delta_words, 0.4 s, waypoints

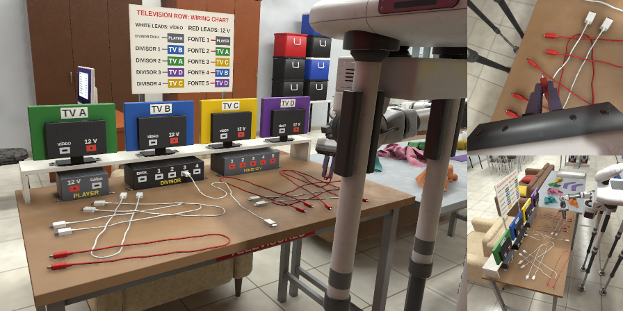R 333 376 1260, -24 87 -43, -89 -1 46, 12. Base. Camera 467, 1 25 97, 100 -3 0

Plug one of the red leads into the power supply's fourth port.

R left 36 up 15 away 61 cw 41 tipleft 1 close 12 B500500500
